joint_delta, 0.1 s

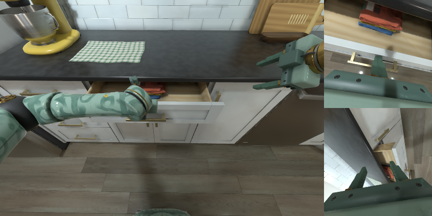R joints 134 80 -107 126 104 -72 -12, 519 -311 277, 61 23 -76, -79 21 -57, 66. L joints 84 27 -86 119 74 -114 -54, 525 70 107, 60 -1 -80, 0 -100 1, 0. Torso joints 228. Base. Head 0 50. Camera 192 0 507, 64 0 -77, 0 -100 0

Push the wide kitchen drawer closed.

R500499500499500501499500 L491498505458431553449500 B500500500
